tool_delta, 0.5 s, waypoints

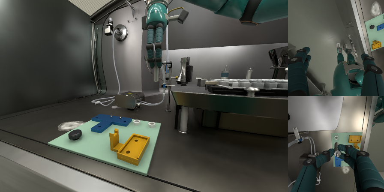R 40 -39 322, 1 100 1, -29 1 -96, 5, tips 0 -11 145, 12 12 146, -12 10 146. L -338 -156 -22, 0 100 0, 71 0 71, 126, tips 0 75 145, 12 -74 147, -12 -74 147. Base. Head -45 12. Camera 1092, 0 21 98, 100 0 0

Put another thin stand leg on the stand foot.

R622452471499501500495t500508496i500493497m500493497 L500501500500500500500 B500500500
